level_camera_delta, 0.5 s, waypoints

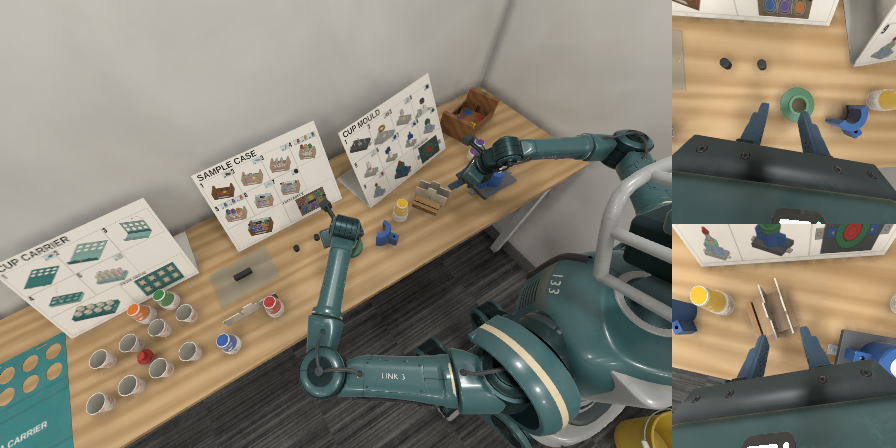R 326 806 631, -34 90 28, 62 -1 79, 45. L -58 799 435, -13 91 40, 95 0 31, 42. Base. Camera 936, -7 85 52, 100 8 0

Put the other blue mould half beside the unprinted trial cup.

R343519381502483504500 L500500500500500500500 B500500500
